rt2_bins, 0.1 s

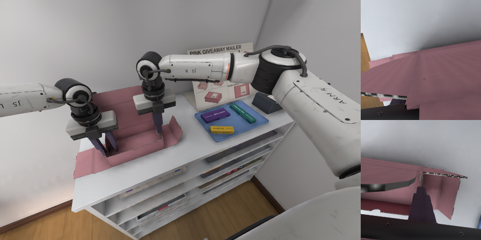R 531 -93 56, 7 0 -100, 3 -100 0, 0. L 534 105 15, 5 -1 -100, 1 -100 1, 33. Base. Head -22 42. Camera 145 -31 447, 69 -28 -67, -37 -93 0

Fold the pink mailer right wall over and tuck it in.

0 128 128 128 128 128 128 255 129 129 129 127 127 128 164 128 128 128 128 128
